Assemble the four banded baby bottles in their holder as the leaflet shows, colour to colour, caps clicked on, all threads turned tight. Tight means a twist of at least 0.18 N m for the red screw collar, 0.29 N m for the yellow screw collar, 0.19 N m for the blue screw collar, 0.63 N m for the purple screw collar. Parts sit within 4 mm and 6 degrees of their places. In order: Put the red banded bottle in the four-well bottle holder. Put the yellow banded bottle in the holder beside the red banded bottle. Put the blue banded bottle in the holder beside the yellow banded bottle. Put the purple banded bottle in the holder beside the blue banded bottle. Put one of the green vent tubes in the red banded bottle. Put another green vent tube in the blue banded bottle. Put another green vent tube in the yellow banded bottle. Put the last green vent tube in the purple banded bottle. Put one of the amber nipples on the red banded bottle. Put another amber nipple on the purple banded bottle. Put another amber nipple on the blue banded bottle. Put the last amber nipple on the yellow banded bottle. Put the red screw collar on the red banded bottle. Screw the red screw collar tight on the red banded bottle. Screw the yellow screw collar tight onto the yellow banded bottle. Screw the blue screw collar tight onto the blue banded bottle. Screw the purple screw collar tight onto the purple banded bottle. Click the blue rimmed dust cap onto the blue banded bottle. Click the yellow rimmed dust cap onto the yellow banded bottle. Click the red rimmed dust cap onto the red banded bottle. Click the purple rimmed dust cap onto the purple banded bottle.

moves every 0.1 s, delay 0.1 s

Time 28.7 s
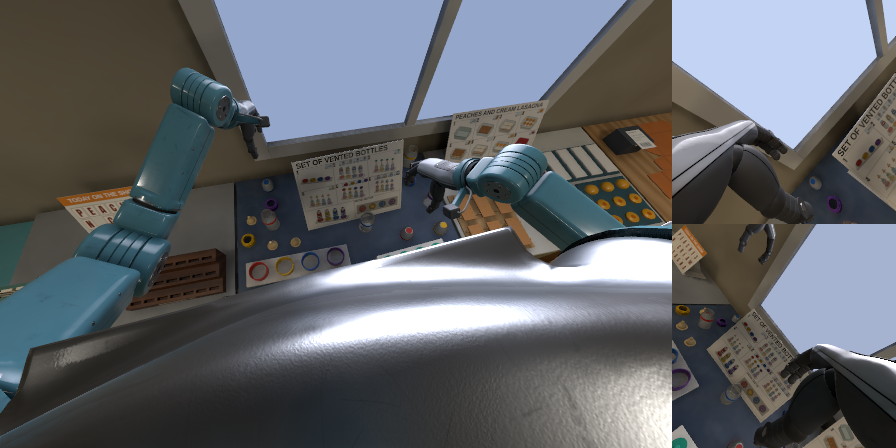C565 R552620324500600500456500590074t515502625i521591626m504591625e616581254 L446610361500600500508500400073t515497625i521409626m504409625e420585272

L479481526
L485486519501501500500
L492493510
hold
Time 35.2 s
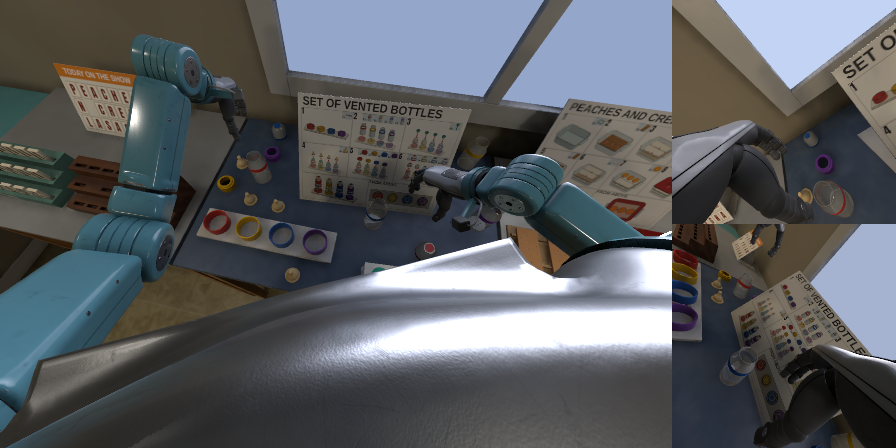C565 R553619317500600500456500590074t515502625i521591626m504591625e619579248 L440602365500600500505500400073t515497625i521409626m504409625e424581275

L500503500
L500513500e496502497
L499524501e491503495
L498534502e489503494
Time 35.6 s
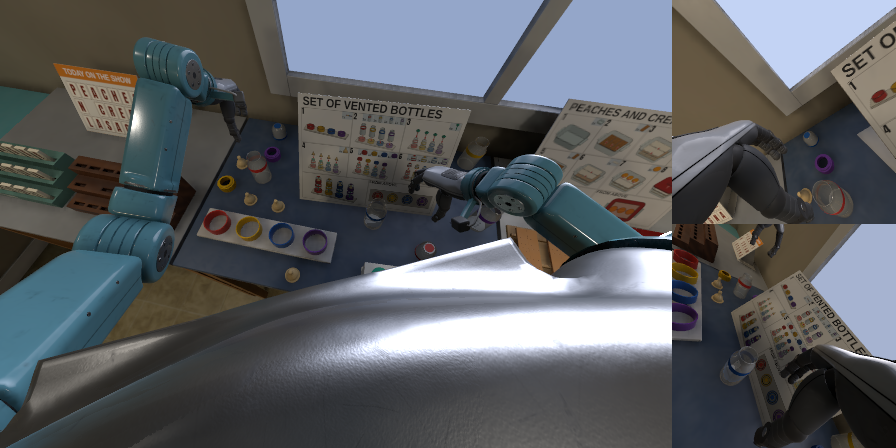C565 R553619317500600500456500590074t515502625i521591626m504591625e619579248 L440605365500600500505500400073t515497625i521409626m504409625e423581275

L499540502e493504494
L499538501500500500500
L499533500
L500525500
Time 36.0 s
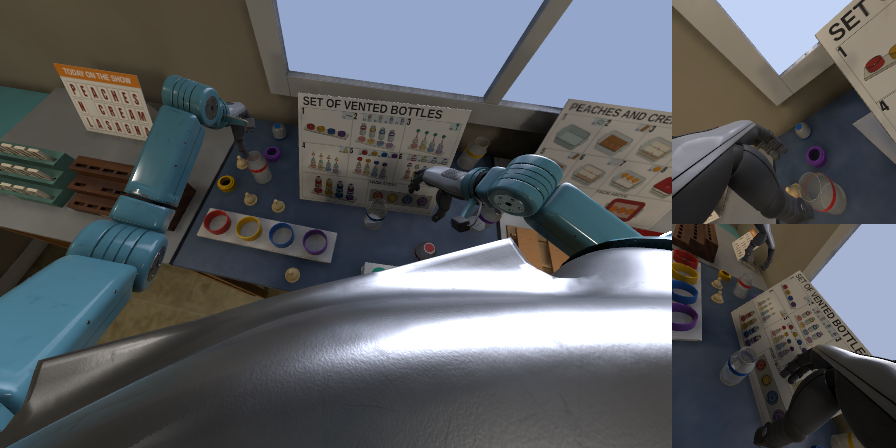C565 R553619317500600500456500590074t515502625i521591626m504591625e619579248 L439620366500600500505500400073t515497625i521409626m504409625e421583272

L500519500
L500511500
hold
hold
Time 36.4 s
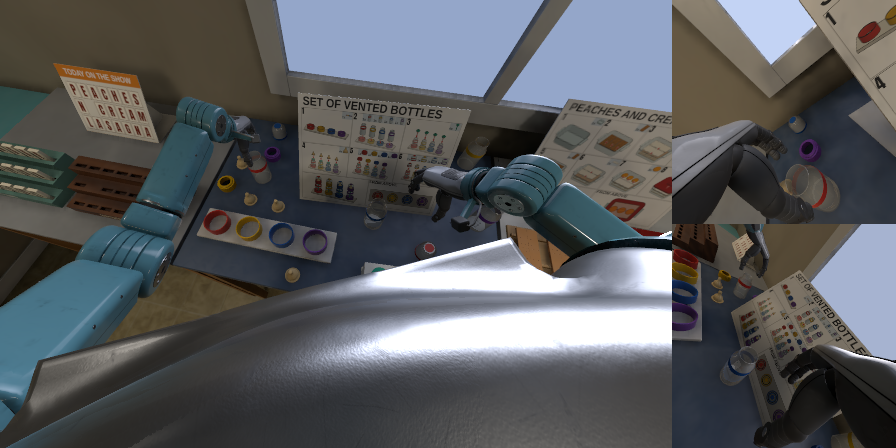C565 R553619317500600500456500590074t515502625i521591626m504591625e619579248 L439628366500600500505500400073t515497625i521409626m504409625e422585271

hold
L500510500
L500521500
L500526500
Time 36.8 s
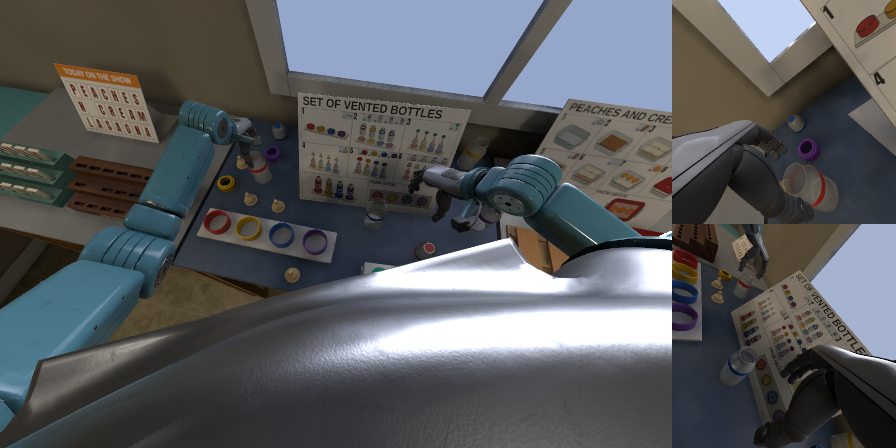C565 R553619317500600500456500590074t515502625i521591626m504591625e619579248 L439631366500600500505500400073t515497625i521409626m504409625e422585271

L500525500
L500522500
L500517500
L500509500
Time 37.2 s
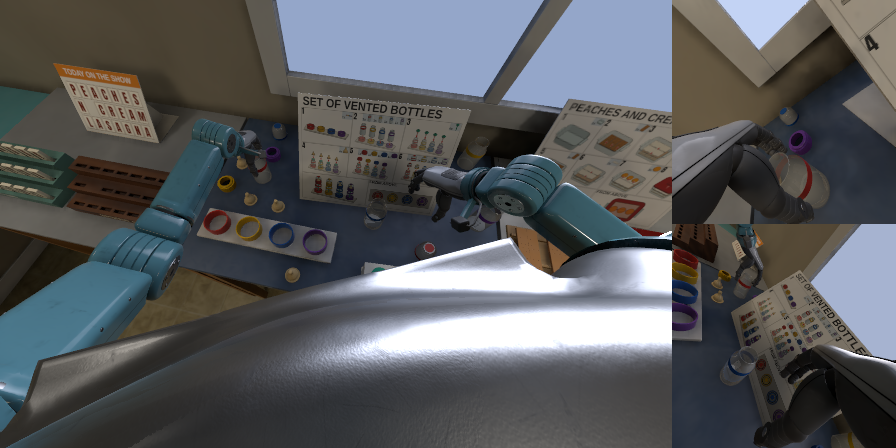C565 R553619317500600500456500590074t515502625i521591626m504591625e619579248 L439641366500600500505500400073t515497625i521409626m504409625e425586271

hold
hold
Lt500499500i500501500m500503500
Lt500497500i500503500m500505500
Li500504500m500505500
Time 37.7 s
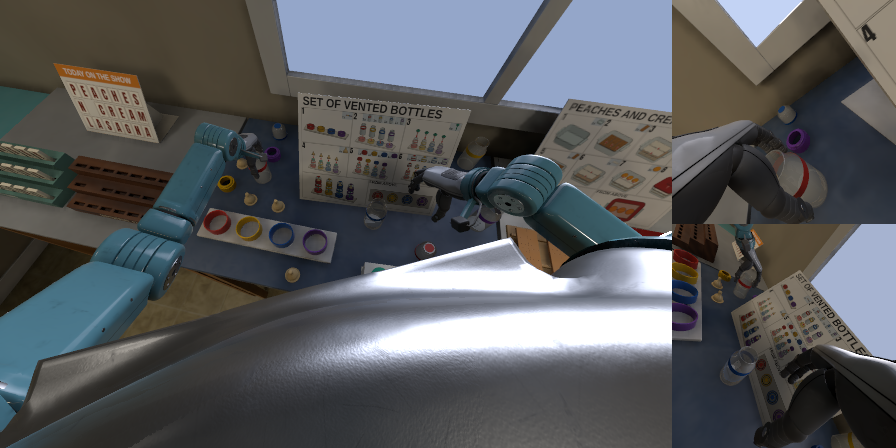C565 R553619317500600500456500590074t515502625i521591626m504591625e619579248 L439642366500600500505500400072t515497625i521410626m504410625e426586271

Lt500497500i500504500m500505500
Lt500497500i500504500m500505500
Lt500497500i500504500m500505500
Lt500497500i500504500m500505500
